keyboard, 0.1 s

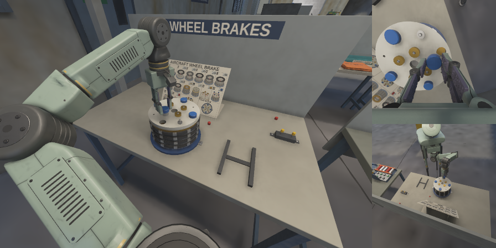R -86 288 451, 1 100 0, -81 1 -59, 35. Base. Head -8 40. Camera 510, 0 64 77, 100 0 0

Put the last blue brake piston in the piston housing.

> a6 f4 s2 x3
